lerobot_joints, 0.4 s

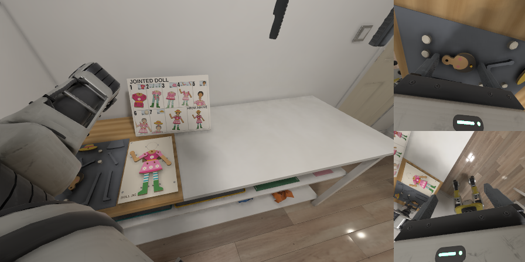R joints 150 -1 -125 61 -24 99 -132, 403 4 1285, 0 0 -100, 0 -100 0, 110. L joints 90 36 123 96 93 57 -1, 130 604 805, 0 0 -100, 75 66 0, 90. Torso joints 425. Base. Head 29 41. Camera 114 41 1307, 66 37 -65, 49 -87 0
{"right_j1.pos": 150.1, "right_j2.pos": -1.3, "right_j3.pos": -124.7, "right_j4.pos": 61.2, "right_j5.pos": -23.8, "right_j6.pos": 98.9, "right_j7.pos": -132.3, "right_grip.pos": 100, "left_j1.pos": 90.4, "left_j2.pos": 36.4, "left_j3.pos": 122.6, "left_j4.pos": 95.5, "left_j5.pos": 93.2, "left_j6.pos": 57.2, "left_j7.pos": -1.2, "left_grip.pos": 82, "t1.pos": 425.3, "forward.pos": 0.0, "left.pos": 0.0, "turn_left.pos": 0.0, "pan.pos": 29.2, "tilt.pos": 40.8}

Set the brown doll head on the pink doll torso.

{"right_j1.pos": 150.1, "right_j2.pos": -1.3, "right_j3.pos": -124.7, "right_j4.pos": 61.2, "right_j5.pos": -23.8, "right_j6.pos": 98.9, "right_j7.pos": -132.3, "right_grip.pos": 100, "left_j1.pos": 90.3, "left_j2.pos": 36.5, "left_j3.pos": 122.7, "left_j4.pos": 95.4, "left_j5.pos": 93.2, "left_j6.pos": 57.1, "left_j7.pos": -1.2, "left_grip.pos": 82, "t1.pos": 425.3, "forward.pos": 0.2, "left.pos": 0.1, "turn_left.pos": 0.0, "pan.pos": 29.1, "tilt.pos": 40.8}
